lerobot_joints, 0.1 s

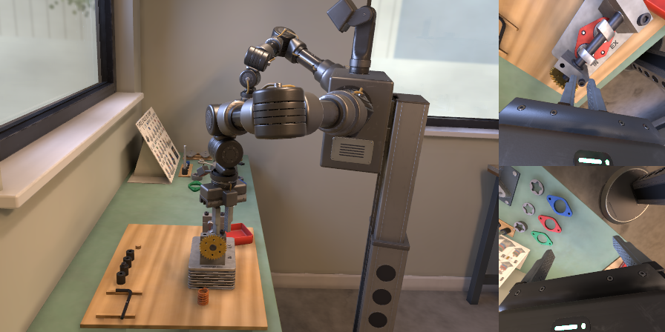R joints 120 32 -113 124 -71 17 -67, 446 -218 1146, 0 0 -100, -92 39 0, 110. L joints 117 72 -128 130 -76 -1 -81, 353 443 1038, 0 0 -100, -72 -69 0, 21. Torso joints 850. Base. Camera 88 1431 1533, 19 -93 -30, -97 -22 6
{"right_j1.pos": 119.8, "right_j2.pos": 32.1, "right_j3.pos": -113.0, "right_j4.pos": 123.6, "right_j5.pos": -70.8, "right_j6.pos": 17.2, "right_j7.pos": -67.4, "right_grip.pos": 100, "left_j1.pos": 117.1, "left_j2.pos": 72.0, "left_j3.pos": -127.7, "left_j4.pos": 130.4, "left_j5.pos": -76.0, "left_j6.pos": -1.3, "left_j7.pos": -80.6, "left_grip.pos": 19, "t1.pos": 849.7, "forward.pos": 0.0, "left.pos": 0.0, "turn_left.pos": 0.0}

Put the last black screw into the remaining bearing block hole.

{"right_j1.pos": 119.8, "right_j2.pos": 32.1, "right_j3.pos": -113.0, "right_j4.pos": 123.6, "right_j5.pos": -70.8, "right_j6.pos": 17.2, "right_j7.pos": -67.4, "right_grip.pos": 100, "left_j1.pos": 118.9, "left_j2.pos": 71.6, "left_j3.pos": -126.4, "left_j4.pos": 130.0, "left_j5.pos": -77.7, "left_j6.pos": 0.7, "left_j7.pos": -76.4, "left_grip.pos": 19, "t1.pos": 849.7, "forward.pos": 0.0, "left.pos": 0.0, "turn_left.pos": 0.0}
